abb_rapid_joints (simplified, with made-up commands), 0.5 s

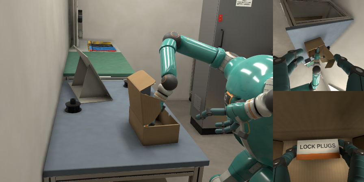R joints 135 40 -109 106 -109 57 3, 555 8 29, 48 8 -88, 19 -98 2, 101, tips 0 -61 146, 12 57 147, -12 57 147. L joints 127 147 -98 138 -42 46 6, 367 316 194, 54 -62 -56, 83 26 50, 82, tips 0 51 146, 12 -48 147, -12 -49 147. Torso joints 371. Base. Camera 696 1137 566, -9 -95 -31, -100 8 5
T_ROB_R: MoveAbsJ [135.3,40.4,-109.3,106.1,-109.1,56.7,2.6], v10, fine, tool0;
T_ROB_R: g_MoveTo 101.4;
T_ROB_R: Set_thumb [0.0,-61.3,145.7];
T_ROB_R: Set_index [11.5,57.3,146.6];
T_ROB_R: Set_middle [-11.5,57.2,146.8];
T_ROB_L: MoveAbsJ [127.0,147.0,-97.5,137.9,-42.1,46.3,5.6], v10, fine, tool0;
T_ROB_L: g_MoveTo 82.0;
T_ROB_L: Set_thumb [0.0,50.5,145.7];
T_ROB_L: Set_index [11.5,-48.5,146.6];
T_ROB_L: Set_middle [-11.5,-48.6,146.6];
Set_torso [370.7];
Set_base [0.0,0.0,0.0];

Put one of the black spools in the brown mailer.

T_ROB_R: MoveAbsJ [137.5,41.8,-108.1,107.9,-106.7,58.4,2.3], v50, fine, tool0;
T_ROB_R: g_MoveTo 110.2;
T_ROB_R: Set_thumb [0.0,-64.3,145.7];
T_ROB_R: Set_index [11.5,63.3,146.6];
T_ROB_R: Set_middle [-11.5,62.2,146.8];
T_ROB_L: MoveAbsJ [127.0,147.1,-97.5,138.0,-42.0,46.3,5.6], v10, fine, tool0;
T_ROB_L: g_MoveTo 81.5;
T_ROB_L: Set_thumb [0.0,50.8,145.5];
T_ROB_L: Set_index [11.5,-48.8,146.6];
T_ROB_L: Set_middle [-11.5,-48.1,146.5];
Set_base [-0.1,0.1,0.0];
